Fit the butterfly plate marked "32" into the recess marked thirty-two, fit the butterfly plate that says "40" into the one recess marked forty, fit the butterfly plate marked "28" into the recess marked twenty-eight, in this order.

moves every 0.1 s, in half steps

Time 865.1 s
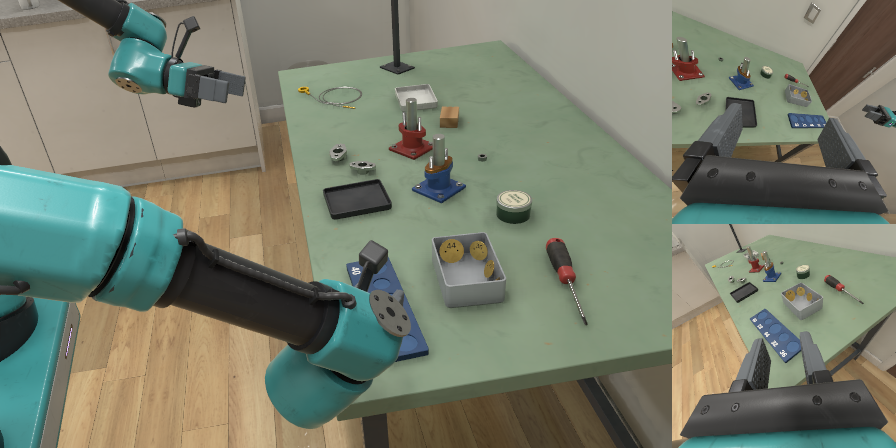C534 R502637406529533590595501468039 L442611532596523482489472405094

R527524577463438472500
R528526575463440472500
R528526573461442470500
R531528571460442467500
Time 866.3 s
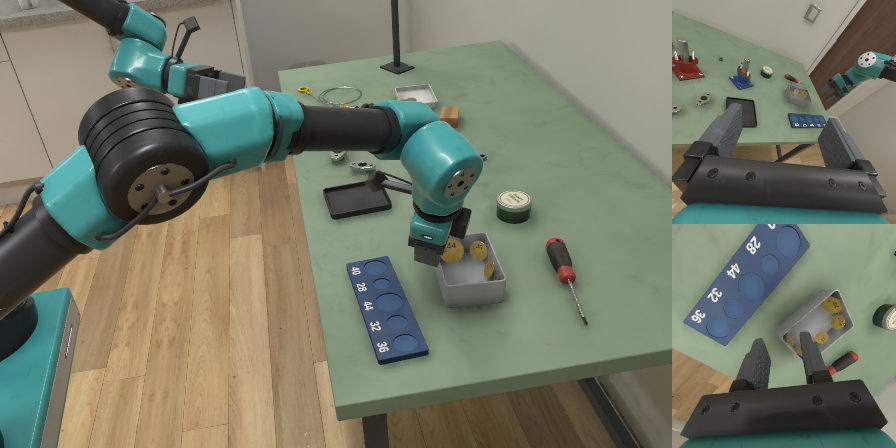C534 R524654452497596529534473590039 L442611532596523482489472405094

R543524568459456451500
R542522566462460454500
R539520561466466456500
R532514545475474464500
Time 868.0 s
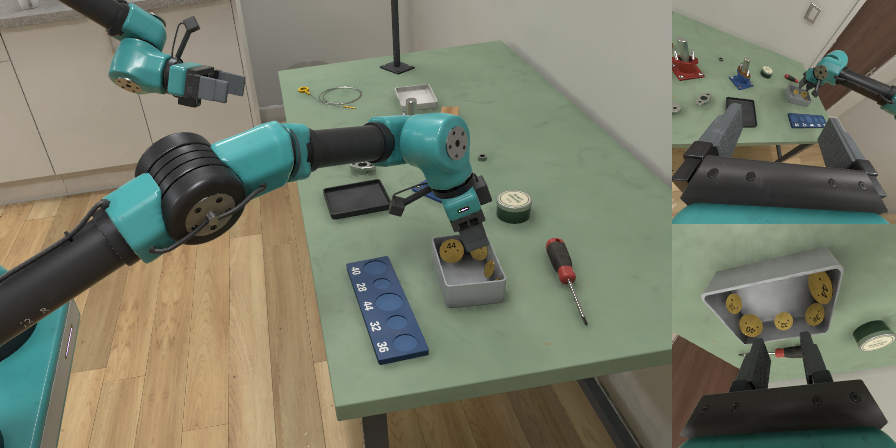C534 R544665469530595501495501600039 L442611532596523482489472405094

R523532496
R513518498
hold
hold
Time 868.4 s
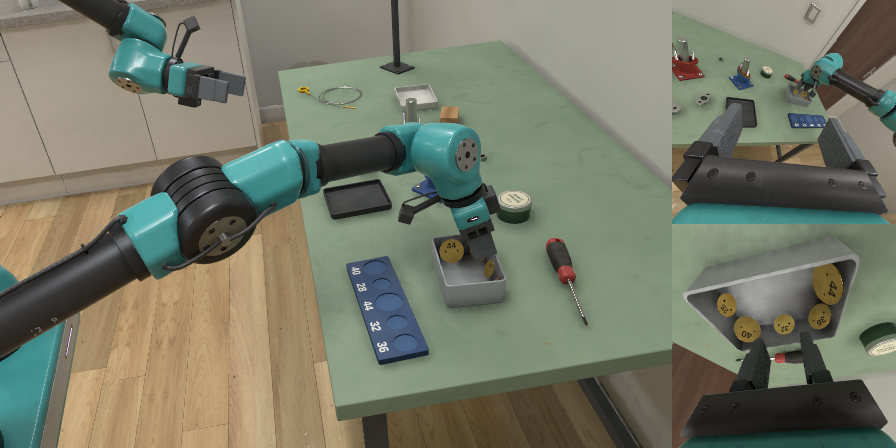C534 R546668468529596502495500600039 L442611532596523482489472405094

hold
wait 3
R500514502
R500526502
R500538502
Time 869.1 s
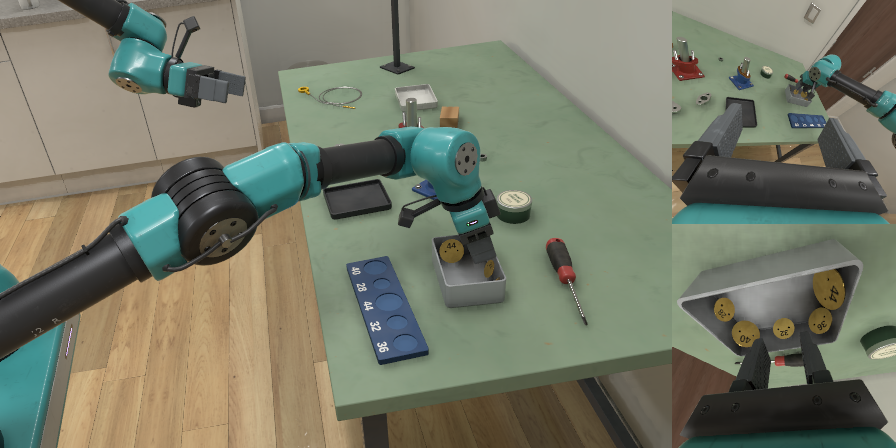C534 R546671469529596502495500600039 L442611532596523482489472405094

R500540500
R500542500
R500536500
R500530500
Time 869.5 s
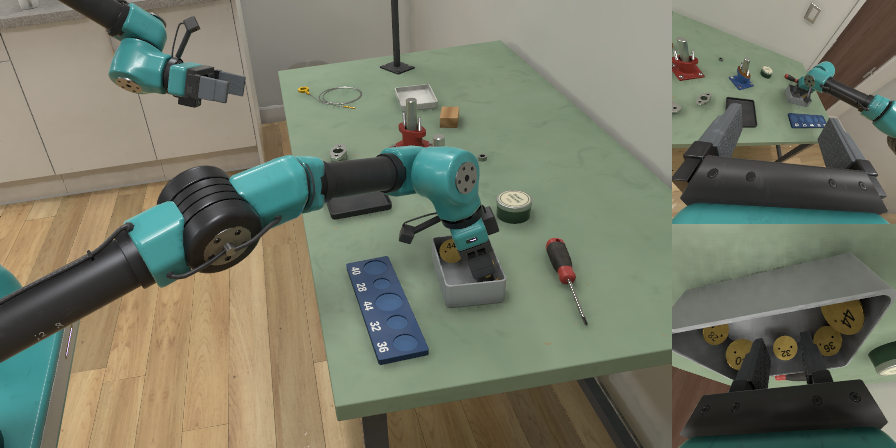C534 R546679469529596502495500600039 L442611532596523482489472405094

R500522500
R500512500
hold
hold
R500500500500498500497
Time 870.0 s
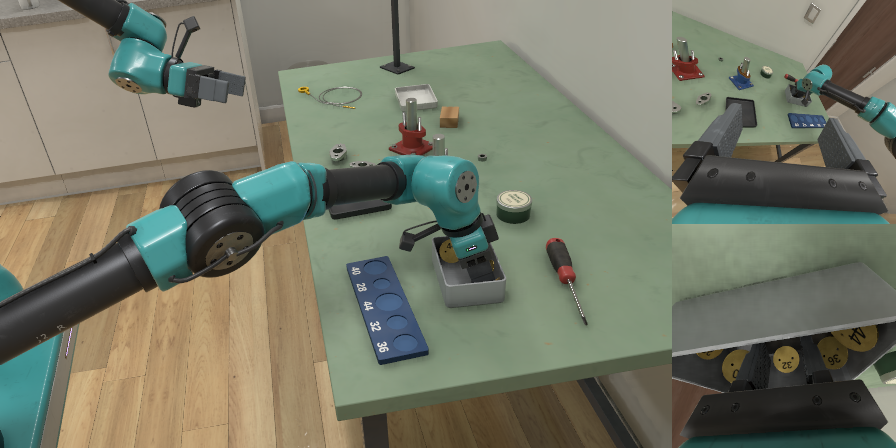C534 R546682469530596502495500600039 L442611532596523482489472405094

hold
hold
R500500500500500500497
hold
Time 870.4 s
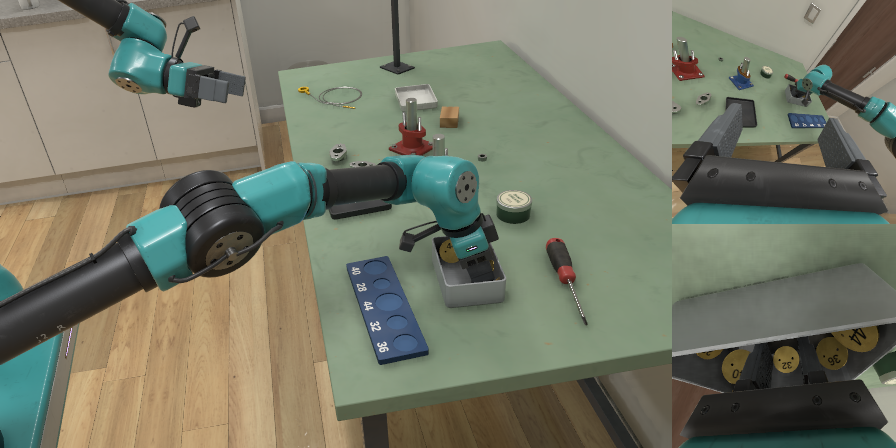C534 R546683469529596502494500600033 L442611532596523482489472405094

R500500500500500500497
hold
hold
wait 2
R496484501
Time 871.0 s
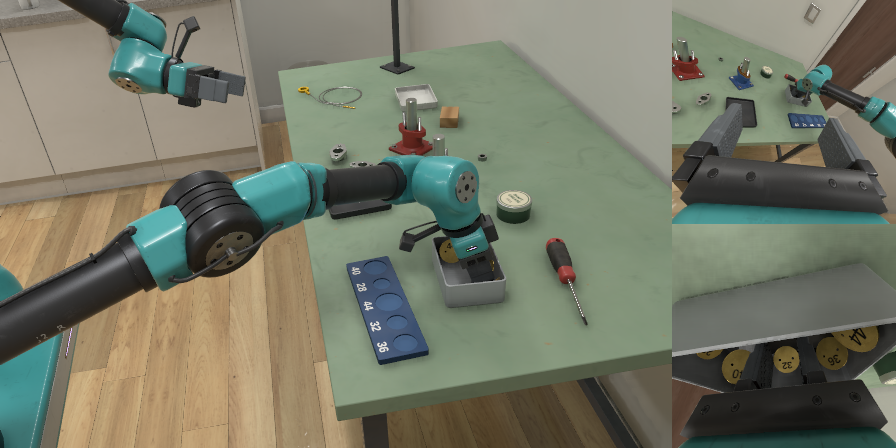C534 R546682469529596502494500600031 L442611532596523482489472405094

R490464500
R482442500
R476430497502502502500
R471424494505512503500
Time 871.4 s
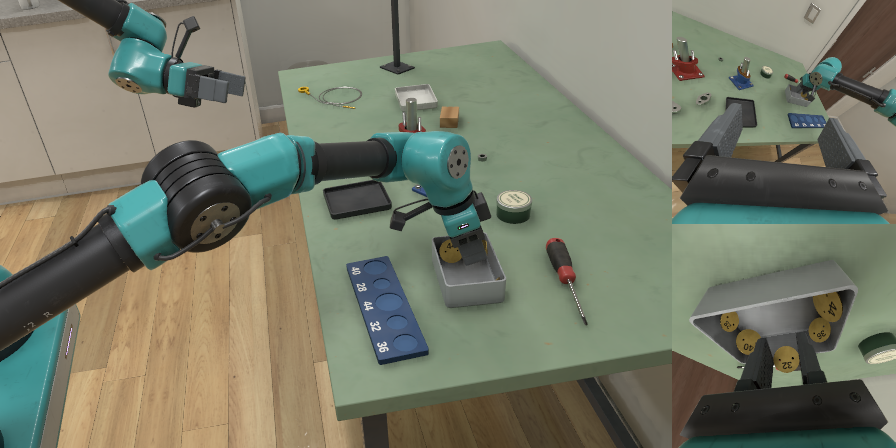C534 R542669468529596502496499600031 L442611532596523482489472405094

R466432487511524504500
R461456482519540508500
R460480474524554511500
R461496470528562514500
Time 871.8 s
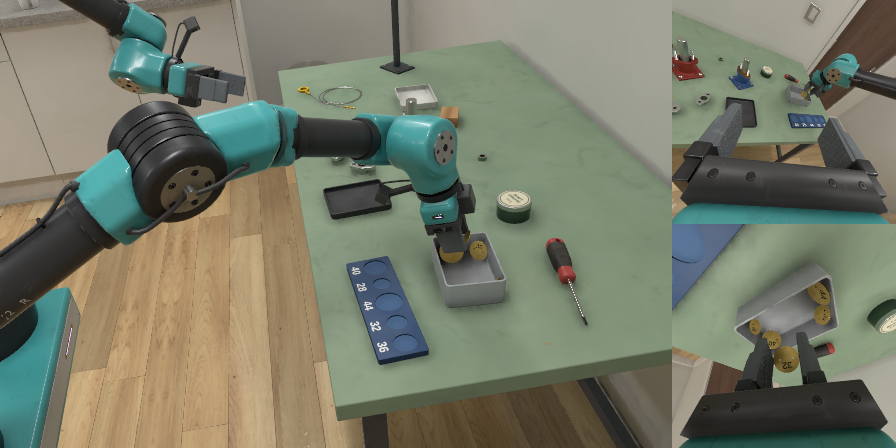C534 R534661464525597507529485595031 L442611532596523482488472405094

R461498470528564514500
R461500470525564515500
R463500470525566517500
R463500470525566517500
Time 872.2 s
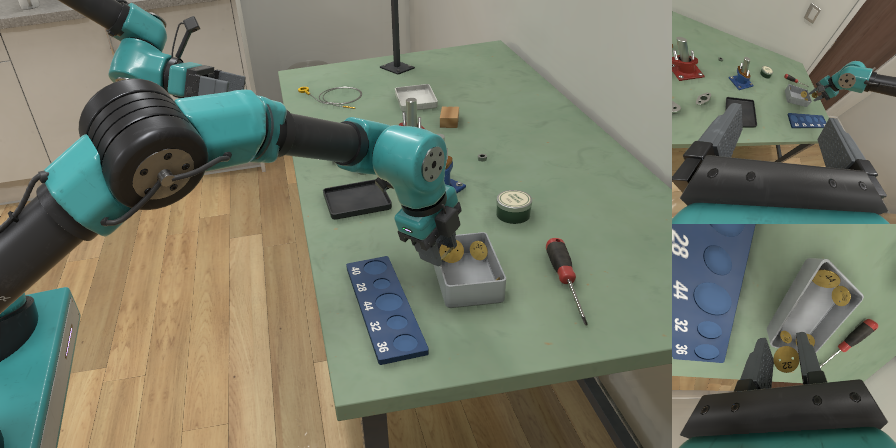C534 R526661457519597515572476565031 L442611532596523482488472405094

R463500470525566519500
R463500470522566521500
R463500470520566520500
R463500472520564520500
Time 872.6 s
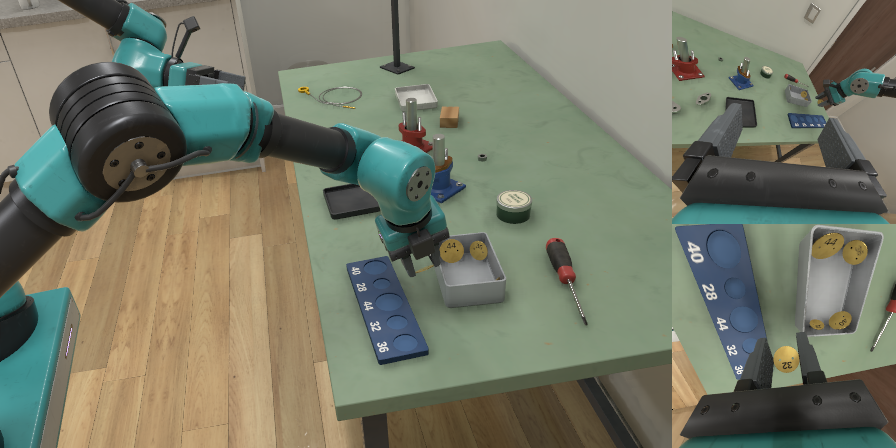C534 R518661451515596522596481519031 L442611532596523482488472405094

R465506473518564522500
R469514473516560522500
R470522476514554519500
R477542481511542515500
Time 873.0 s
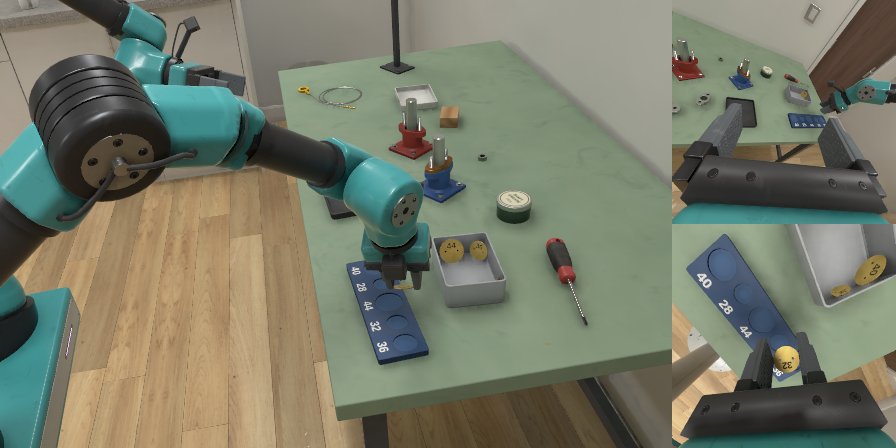C534 R511665445511595528597496475031 L442611532596523482488472405094

R484556489508530510500
R493554495505516507500
R496540497
R500522500
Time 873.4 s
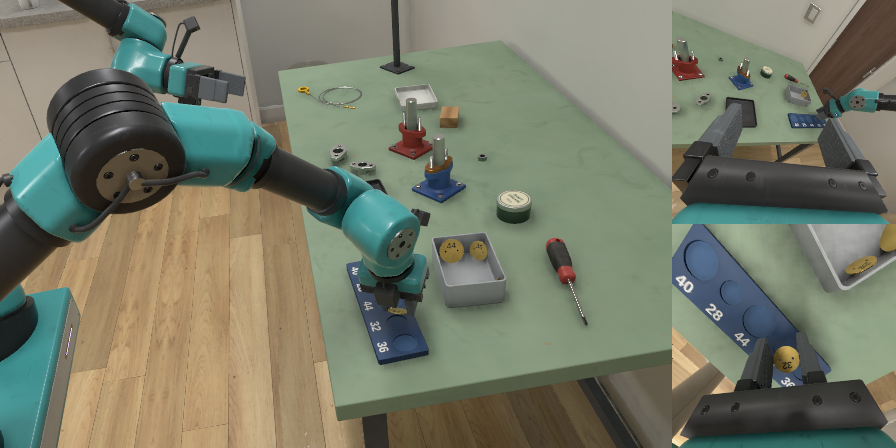C534 R509675444510595529594501465031 L442611532596523482489472405094

hold
hold
R500500500
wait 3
R499508504
R497516505
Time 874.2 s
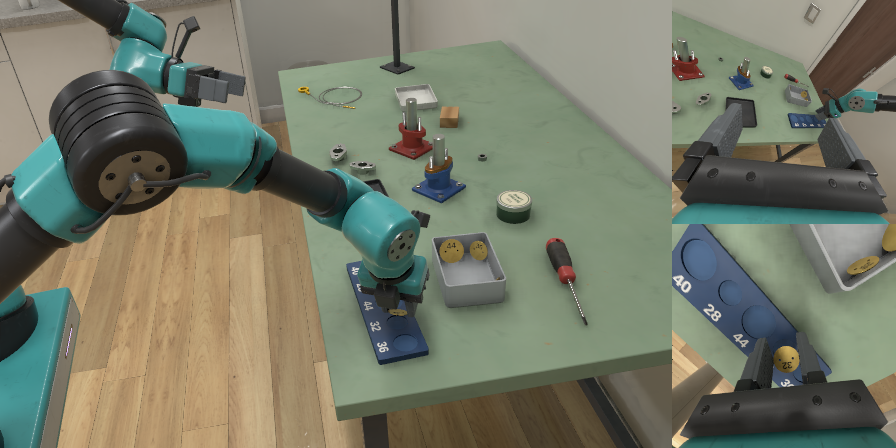C534 R509676444510595529594500465031 L442611532596523482489472405094

R497518505
R500516502
R500512500
R500508500500500500507
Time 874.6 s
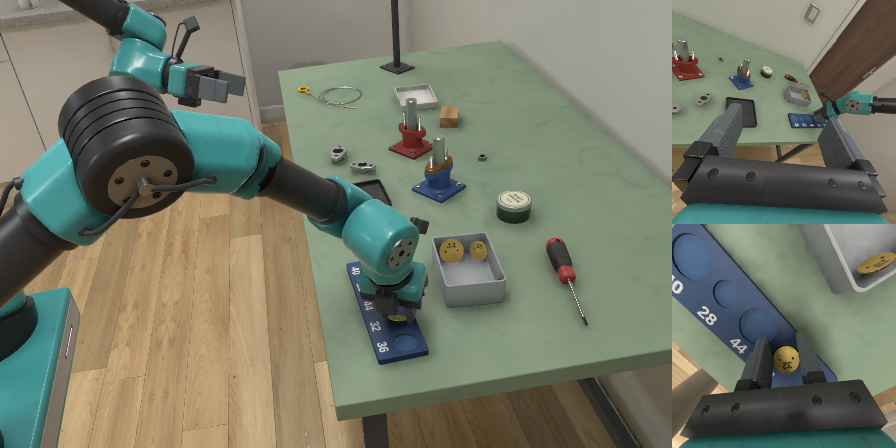C534 R509680445510595529594500465031 L442611532596523482489472405094

hold
R500502500
hold
hold
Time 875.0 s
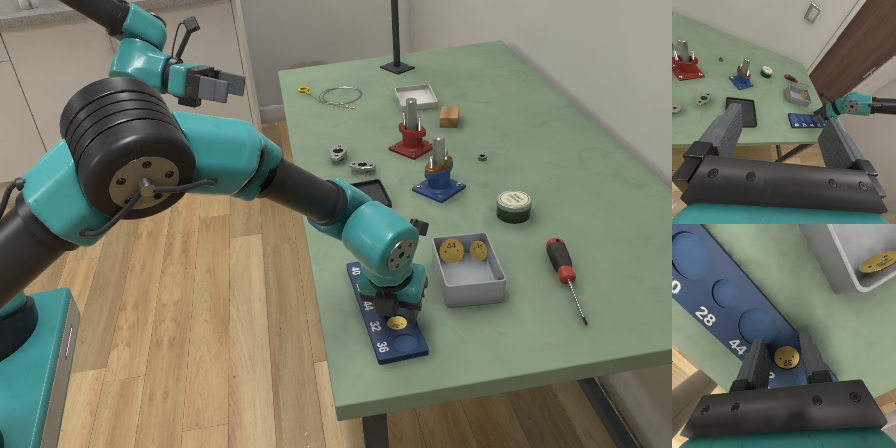C534 R509680445510595529594500465038 L442611532596523482489472405094

hold
R500484500
R502464500498498498500
R507442504497488495500
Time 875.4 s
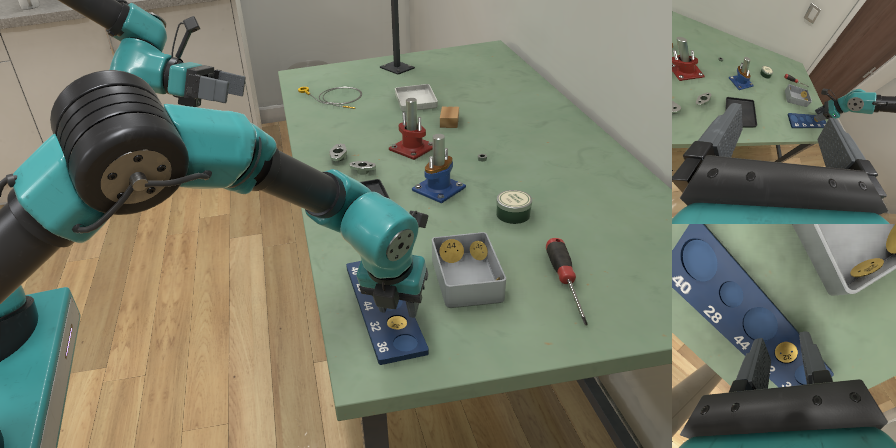C534 R509675445511595528594499467038 L442611532596523482489472405094

R516432509493476493507
R529440516486460487500
R541464520481446484500
R546484524477440481500
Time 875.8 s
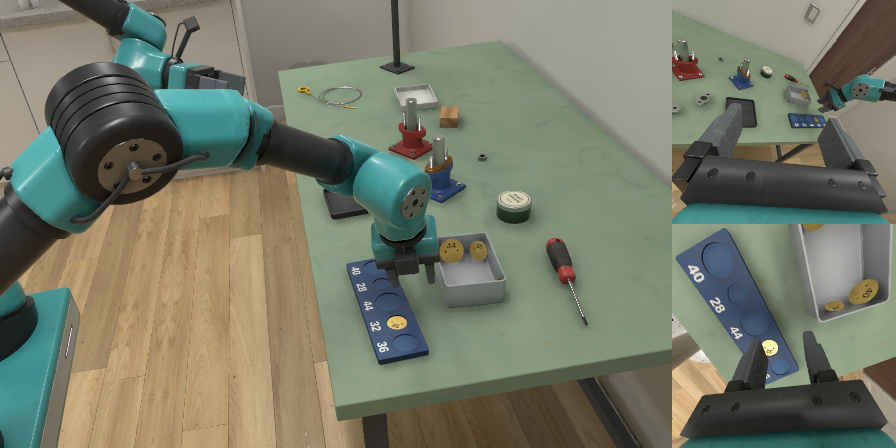C534 R516664449512597522599488500045 L442611532596523482489472405094

R548494524477438481500
R548500524475436483500
R551502522473438484500
R550502524472438486500
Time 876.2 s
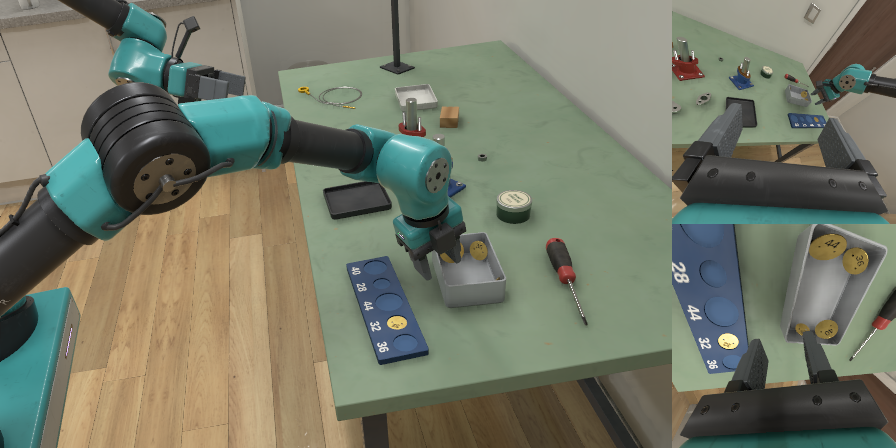C534 R527664454516598510586481548045 L442611532596523482489472405094

R550504524472438488500
R550504524472438488500
R550504524469440490500
R547506522471446492500
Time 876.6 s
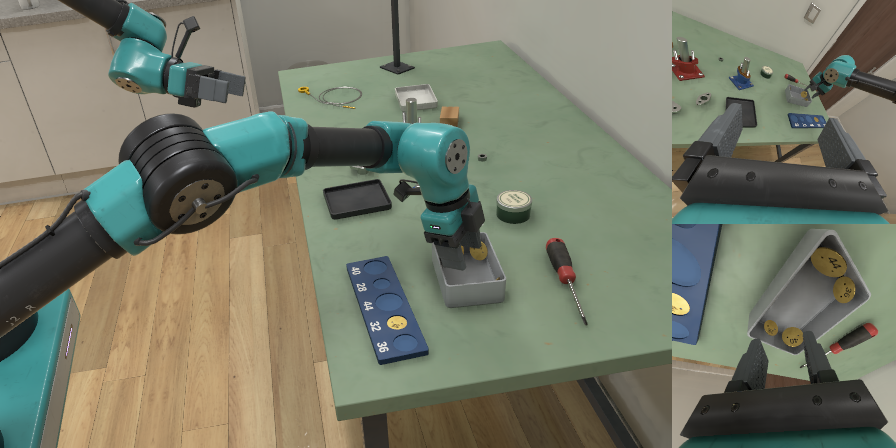C534 R538665459522598498553490584045 L442611532596523482489472405094

R541512520475454495500
R530516514482468496500
R518520510488482498500
R510514502494492499500
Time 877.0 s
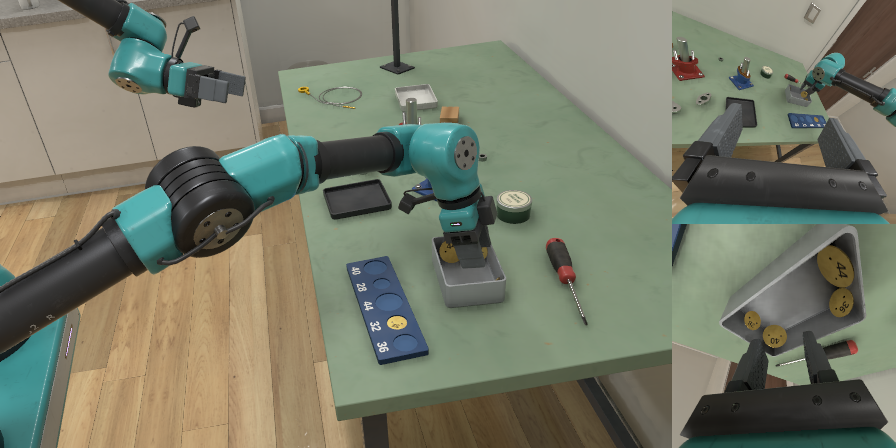C534 R543668462524597491534500594045 L442611532596523482489472405094

hold
R500500500500500500500
hold
R500500500
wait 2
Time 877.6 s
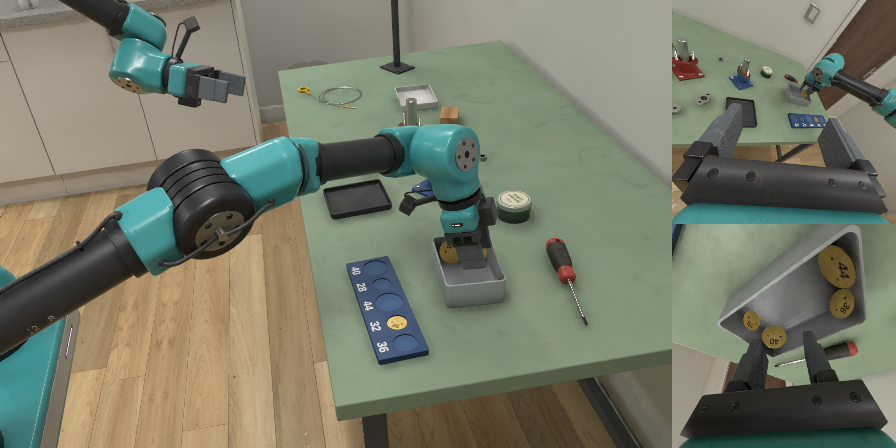C534 R543668462524597491534500594045 L442611532596523482489472405094

hold
R502516500
R502532500
R502542500
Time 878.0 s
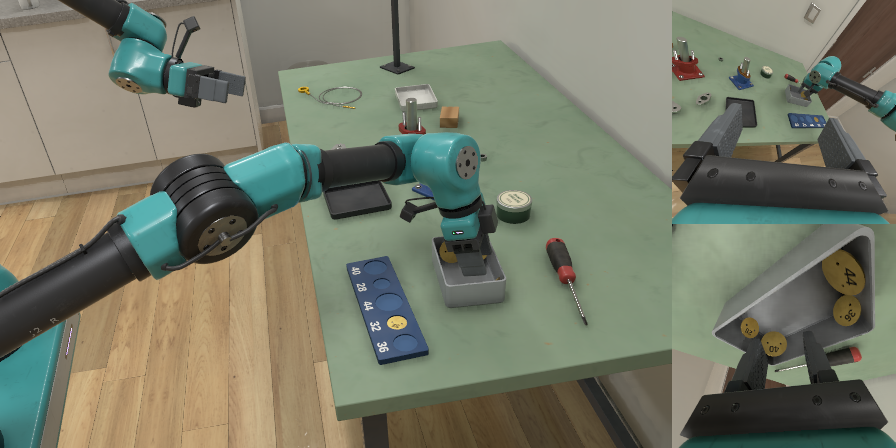C534 R544673462524597491534500594045 L442611532596523482489472405094

R500540500
R500546500
R500542500500498500500
R502528500500494500500
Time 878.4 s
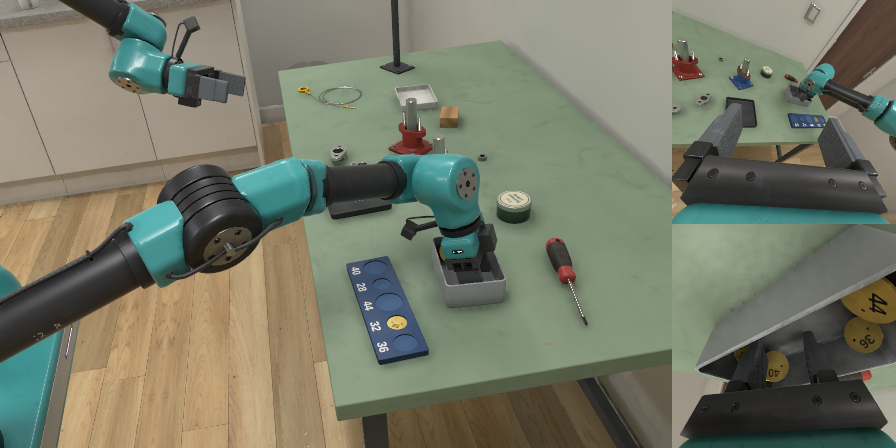C534 R544682462524597491533500594045 L442611532596523482489472405094

R504510501500492500500
R504504501500492500500
R502502500500492500500
R502500500500492500500
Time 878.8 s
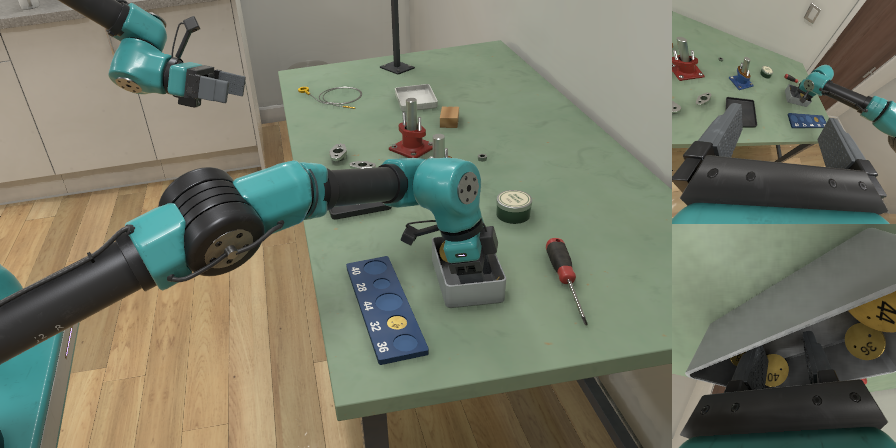C534 R544683462525597493527500596045 L442611532596523482489472405094

R502500500500494500500
R502500500500494500500
R502500500500492500500
R502500500500492500500
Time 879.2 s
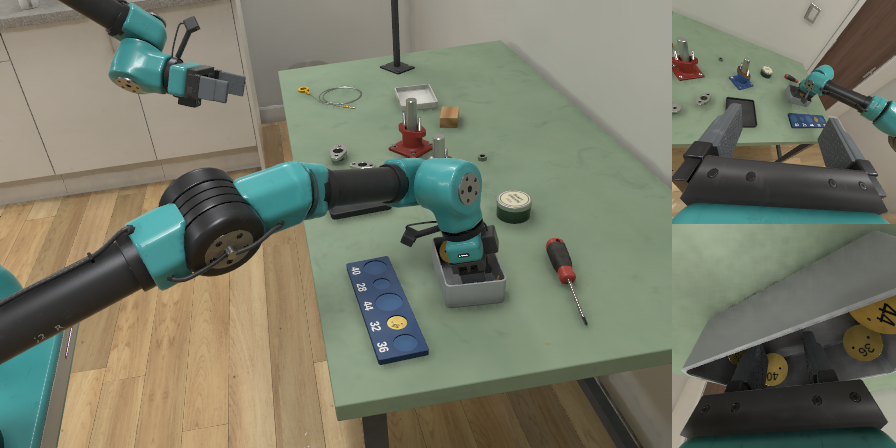C534 R545683462525597494521500598045 L442611532596523482489472405094

R504500501500492500500
R504500501500492500500
R502502500500492500500
R502502500500492500500
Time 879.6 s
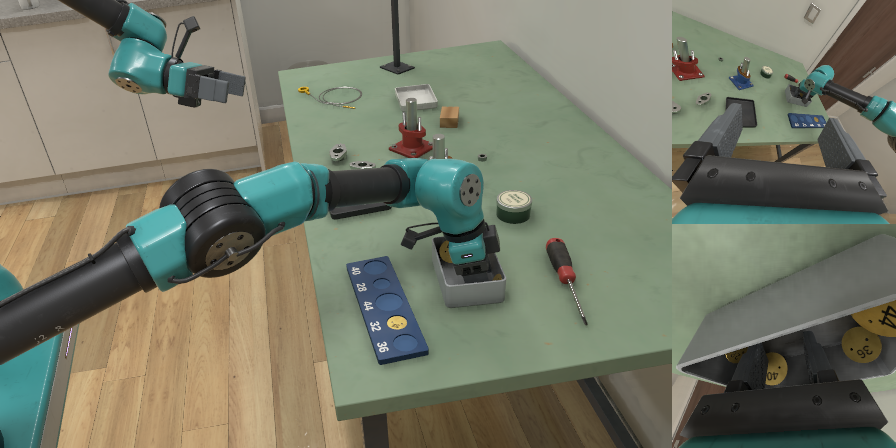C534 R545683462525597496516500599045 L442611532596523482489472405094

R502500500500494500500
R502500500500494500500
R502500500500492500500
R502500500500492500500
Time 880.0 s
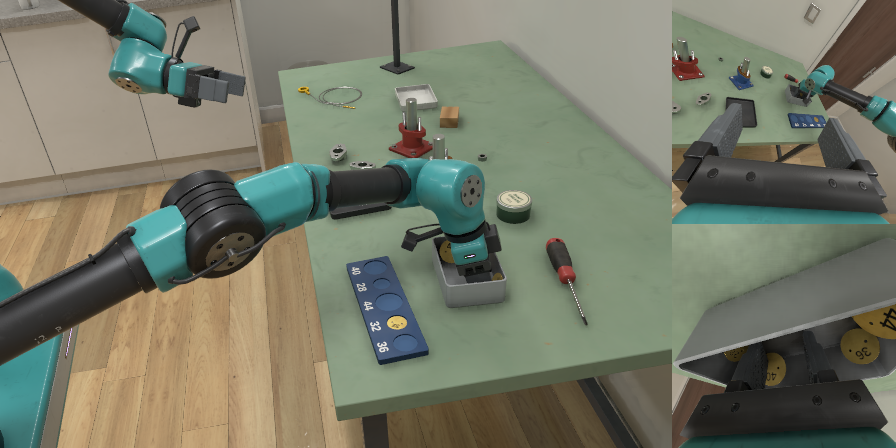C534 R546683462525597497510500599045 L442611532596523482489472405094

R500500500500492500500
R500500500500492500500
R502500500500494500500
R502500500500494500500
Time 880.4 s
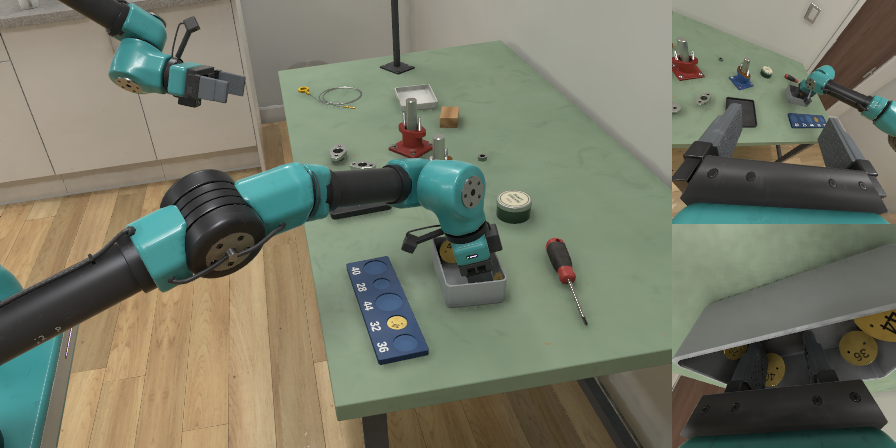C534 R546683463526597499505500600045 L442611532596523482489472405094

R500500500500492500500
R500500500500492500500
R502500500500492498500
R502500498500492498500
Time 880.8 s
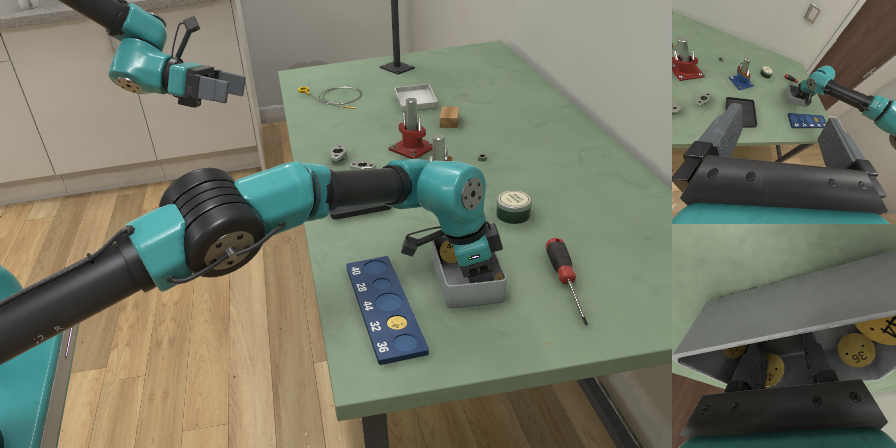C534 R546683463526597500499500600045 L442611532596523482489472405094

R502500498500494500500
R502500500500494500500
R502500500500492500500
hold
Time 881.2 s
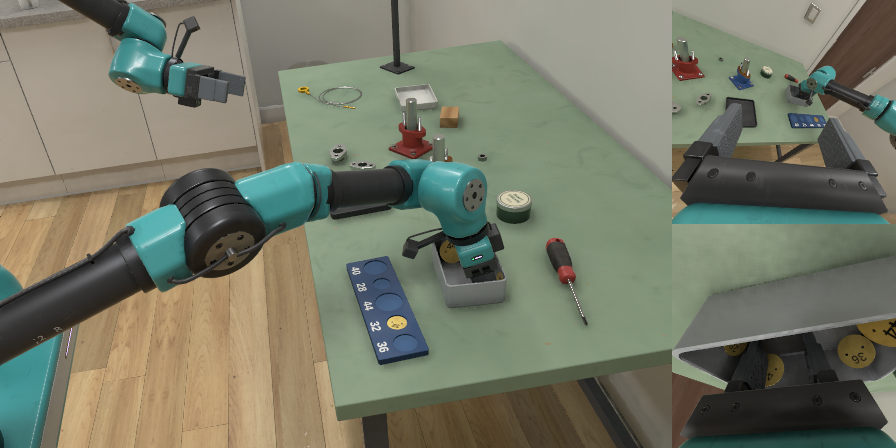C534 R547683462526597502494500600045 L442611532596523482489472405094

hold
hold
hold
R498492500
R496482499
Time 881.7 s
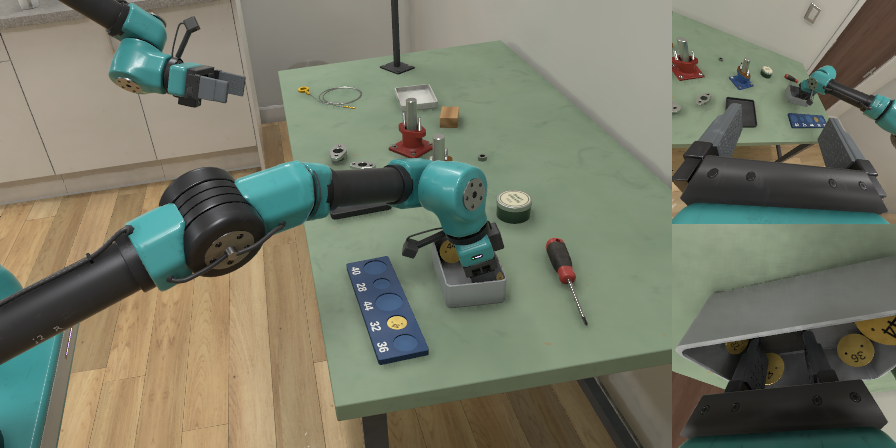C534 R546682462526597502494500600045 L442611532596523482489472405094

R498472498
R501472496
R505472495
R505478495
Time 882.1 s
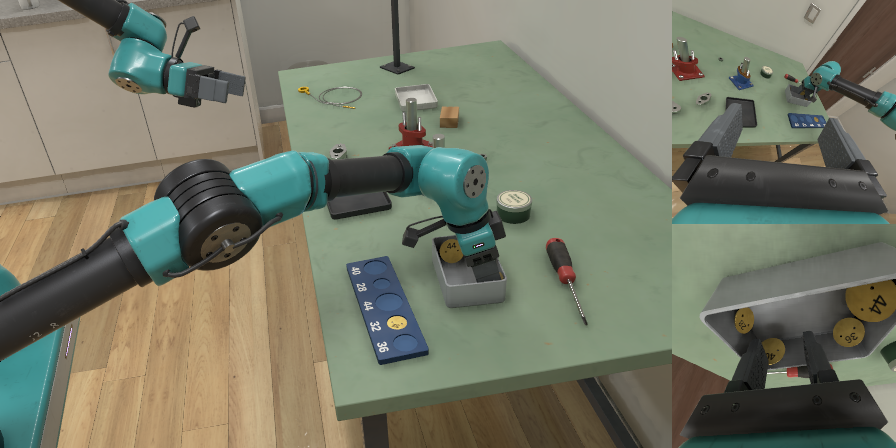C534 R547676461526597502494500600045 L442611532596523482489472405094

R503488496
hold
hold
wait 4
R504502501500498500500
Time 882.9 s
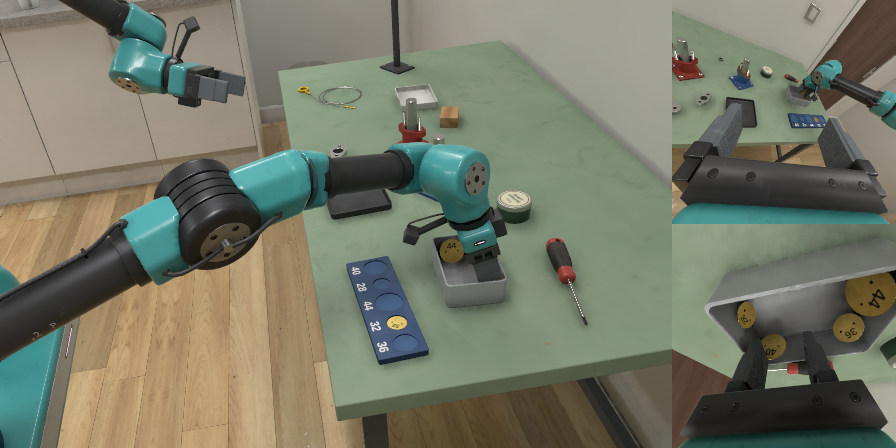C534 R547675461526597502494500600045 L442611532596523482489472405094

R508502502
R506504501
R504504501
R502506500
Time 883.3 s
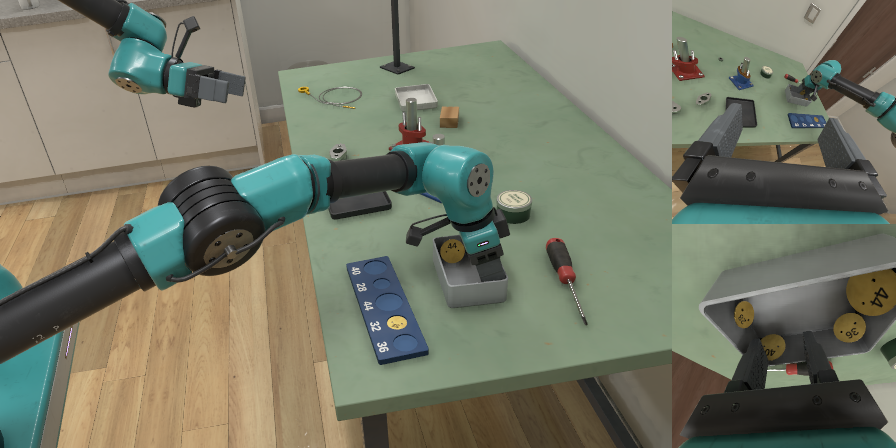C534 R548675461526597502493500600045 L442611532596523482489472405094

R500506500
hold
hold
hold
R499506506
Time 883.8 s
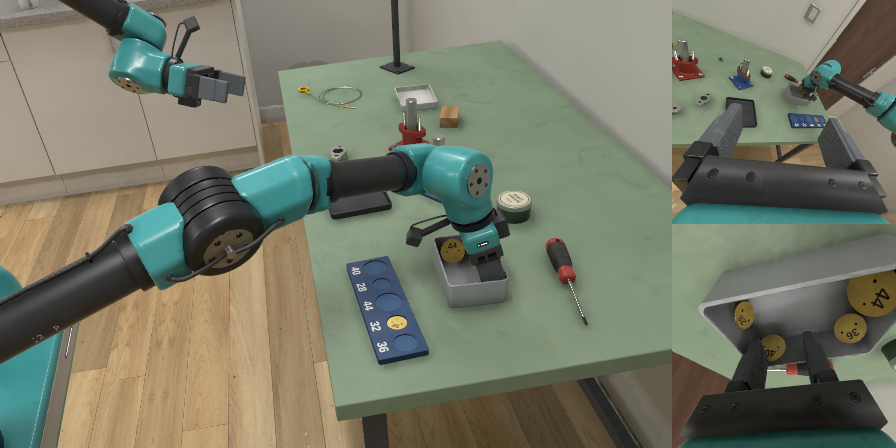C534 R548676461526596502493500600045 L442611532596523482489472405094

R500506510
R499506514
R499502514
R499500514
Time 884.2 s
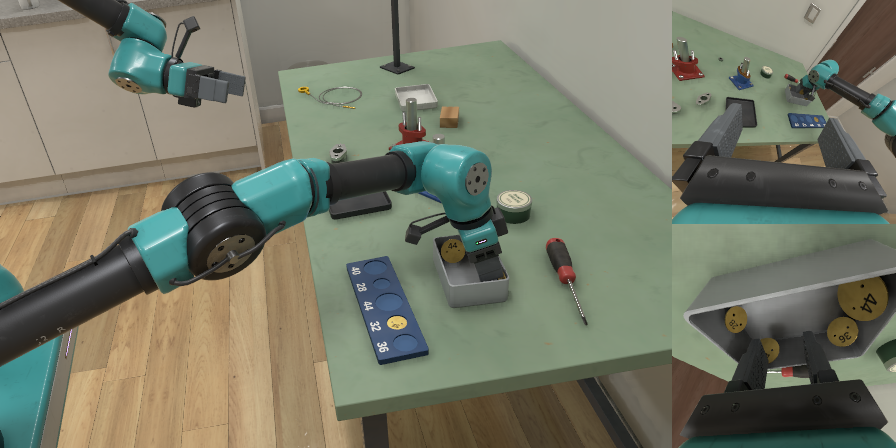C534 R548676464526597502493500600045 L442611532596523482489472405094

R500500512
R498496512
R498496508
R500494498496500499500
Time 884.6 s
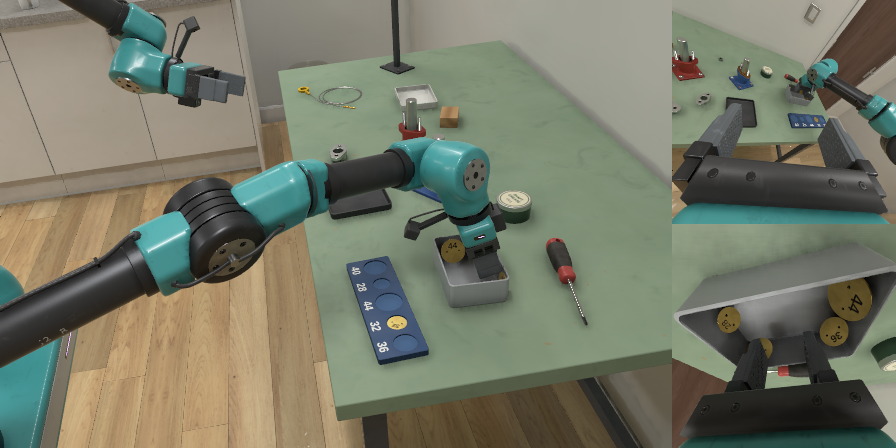C534 R548676466526597502493500600045 L442611532596523482489472405094

R499496485492500500500
R499498475488500500500
R500502469484500499500
R498504479
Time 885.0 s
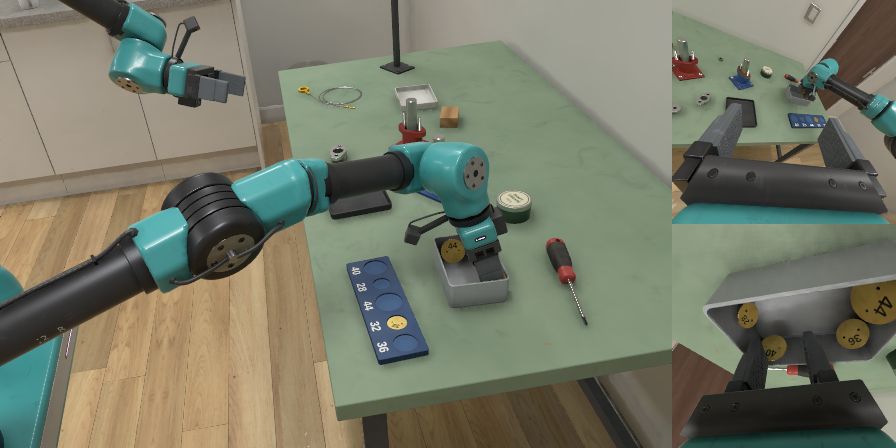C534 R548676461526596493493510599045 L442611532596523482489472405094

R500502492496500499500
hold
hold
hold
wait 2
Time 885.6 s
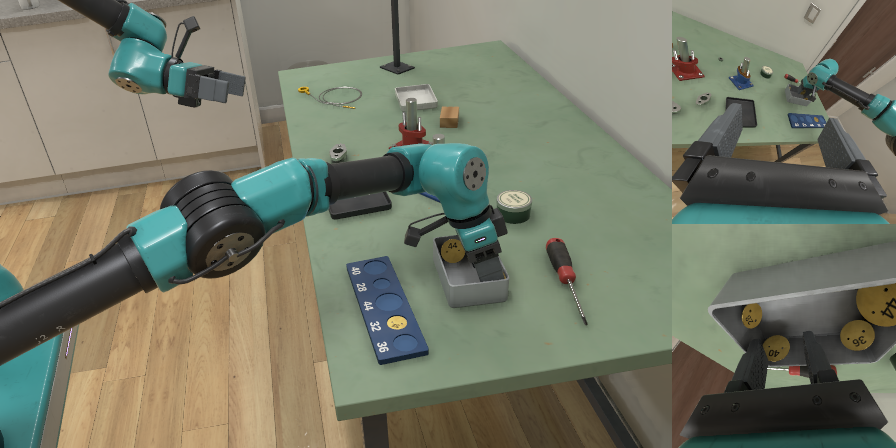C534 R548676461527596492493510599045 L442611532596523482489472405094

R500498502504500501500
R502498502506498501500
R502498500508498502500
R502500502508500502500
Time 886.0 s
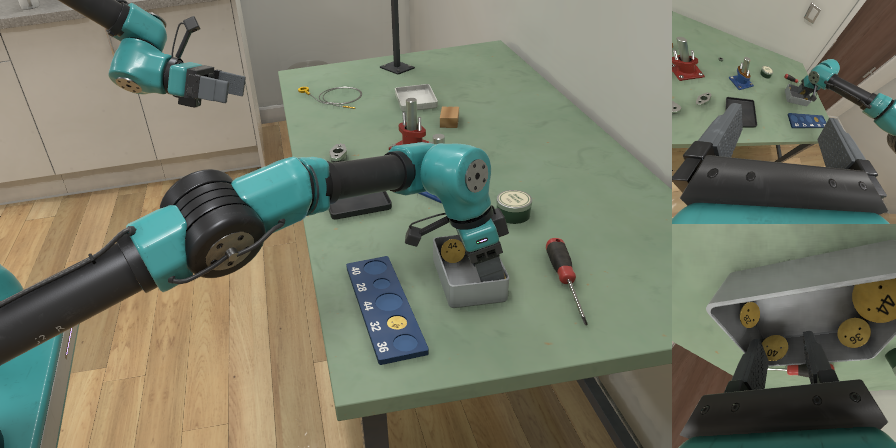C534 R548675461526597497492506600045 L442611532596523482489472405094

R502496502508500500500
R502498502508498500500
R502498500506500499500
R504502503504500501500
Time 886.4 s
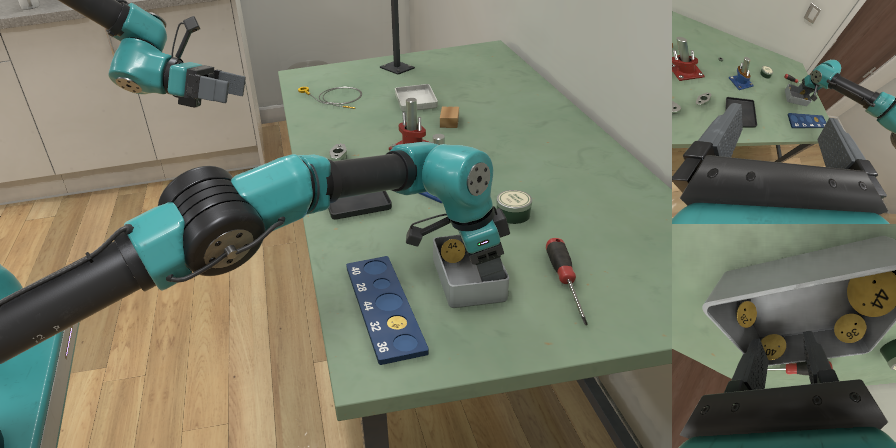C534 R548675461526597501492501600045 L442611532596523482489472405094

hold
R502504500
R500504500
R500508500
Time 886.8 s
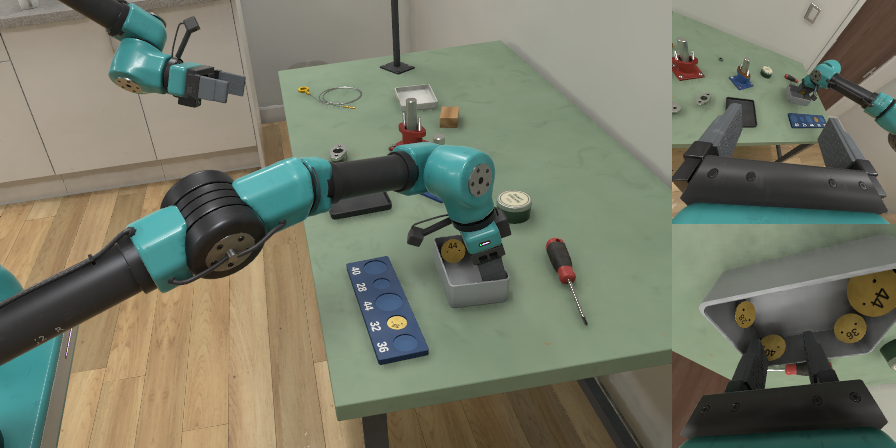C534 R549676462526597502492500600045 L442611532596523482489472405094

hold
hold
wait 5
R500504502
R499504506
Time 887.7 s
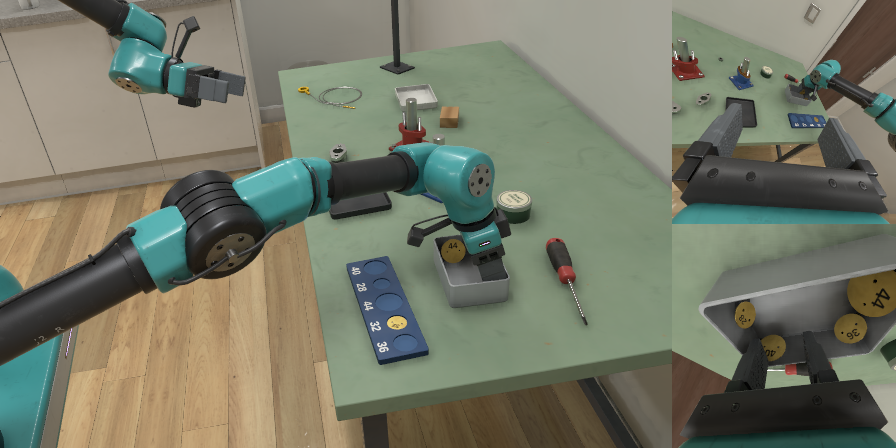C534 R549676462526597502492500600045 L442611532596523482489472405094

R498506510500500498500
R498506510
R500502510
R500500512500500498500
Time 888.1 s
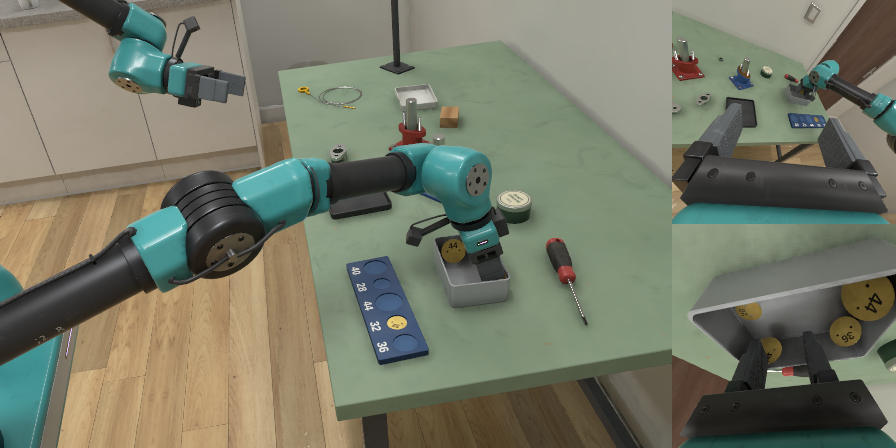C534 R549676464527596502492500600045 L442611532596523482489472405094

R499500514
R500498512501500496500
R499500514
R499498514500500498500
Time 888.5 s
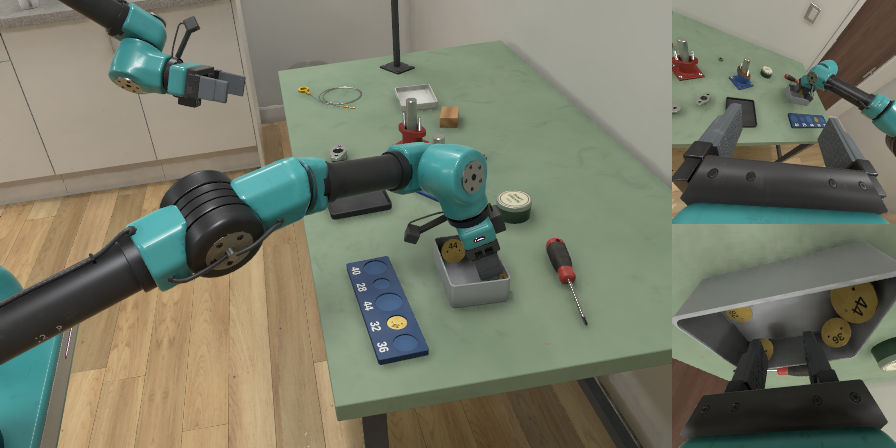C534 R548676466529596502492500600045 L442611532596523482489472405094

R497502514500500498500
R498500512
R500500510500500498500
R500502508
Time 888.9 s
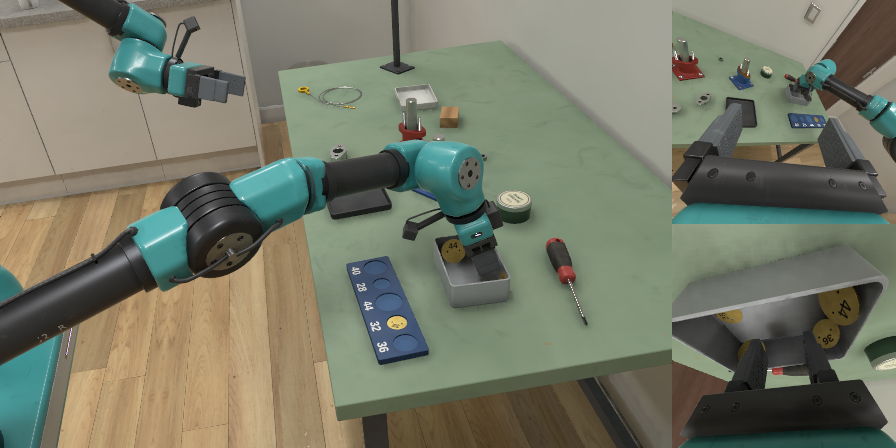C534 R548676469530595502492500600045 L442611532596523482489472405094

hold
R500500502
hold
hold
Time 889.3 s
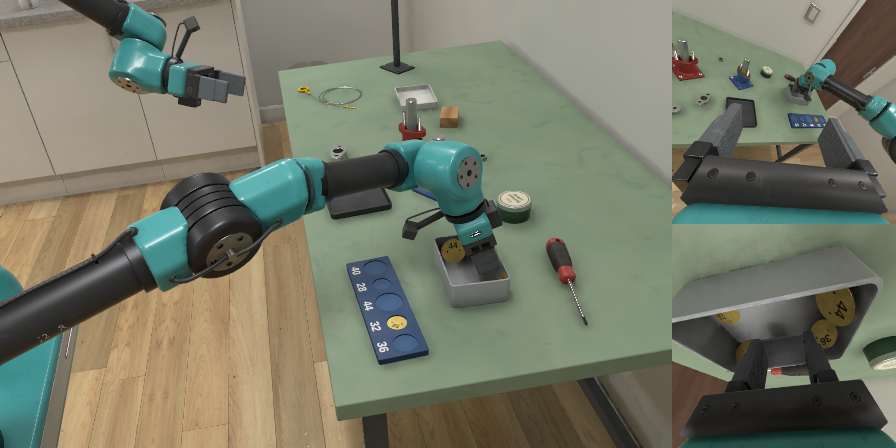C534 R548676470531595502492500600045 L442611532596523482489472405094

hold
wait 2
R498496500500500500469 L516508493500504498460
R496492499500498500500 L534516484502508498460
R497490495 L558526475505514497460
